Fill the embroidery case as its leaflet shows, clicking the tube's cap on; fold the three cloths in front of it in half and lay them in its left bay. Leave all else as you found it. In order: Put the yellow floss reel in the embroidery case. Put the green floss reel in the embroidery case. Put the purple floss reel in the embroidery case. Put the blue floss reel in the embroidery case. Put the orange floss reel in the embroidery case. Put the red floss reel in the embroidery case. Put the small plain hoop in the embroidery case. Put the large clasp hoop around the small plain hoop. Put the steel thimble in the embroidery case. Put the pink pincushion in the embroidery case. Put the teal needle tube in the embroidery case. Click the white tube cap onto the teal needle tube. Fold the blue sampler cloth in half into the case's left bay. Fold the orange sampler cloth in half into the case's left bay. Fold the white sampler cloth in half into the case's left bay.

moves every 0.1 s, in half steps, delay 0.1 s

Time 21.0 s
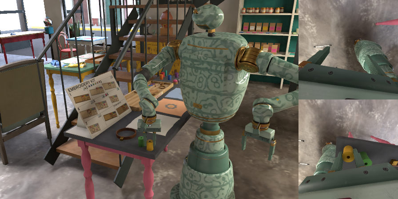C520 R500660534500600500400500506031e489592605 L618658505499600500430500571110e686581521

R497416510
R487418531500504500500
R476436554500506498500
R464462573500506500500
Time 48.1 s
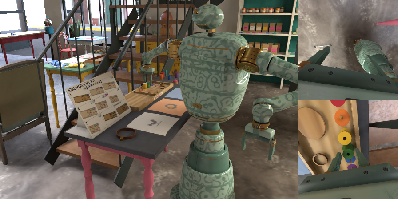C520 R494654781500600500408500540044e540568734 L618657505499600500430500571110e686581521

R502448474500518500504
R501458464500526500500
R501464458500528500500
R503472460500524500500
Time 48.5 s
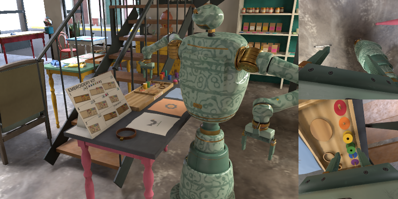C520 R495643776500600500413500550051e544556733 L618657505499600500430500571110e686581520

R502480470500518502500
R501490482498512502500
R501496492498506500500
R500498498
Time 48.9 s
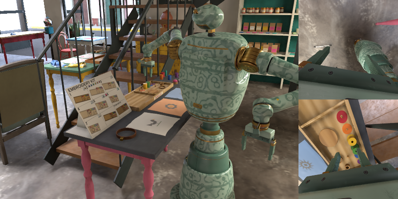C520 R495639769500600501421499561051e547548732 L618657505499600500430500571110e686581520

hold
hold
hold
B497498498
B492495494
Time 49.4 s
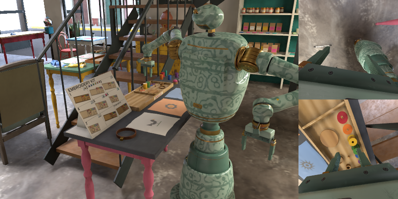C520 R495639769500600500422500562051e547548732 L618657505499600500430500571110e686581521

B486492488
B481489484
B476486480
B471484476
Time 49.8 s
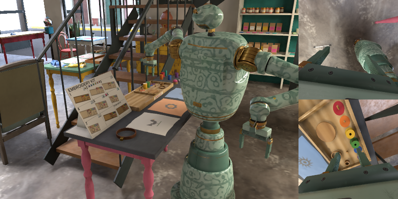C520 R501639778500600500423500564051e552548739 L616658510499600500432499573110e684581524

B466482472
B462479469
B460477467
B458477466
